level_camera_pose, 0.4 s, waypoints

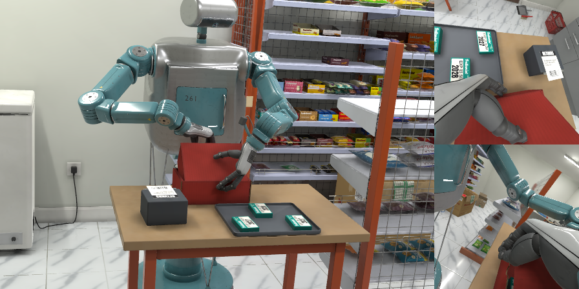R -4 541 2033, 20 94 28, 95 -25 18, 0, tips 15 41 124, 21 51 126, 5 51 125. L 46 554 1876, -82 47 33, -17 -75 63, 92, tips 15 5 124, 21 -102 125, 4 -103 125. Base. Camera 1462, 2 24 97, 100 -7 0
R499635758520594528595475518000t500500500i500500500m500500500 L511638719418547533483425563092t500500500i500500500m500500500 B500500500

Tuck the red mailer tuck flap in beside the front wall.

R500640753522596517594475521000t500503499i500497499m500499499 L511639719418547533483425564091t498499500i500501500
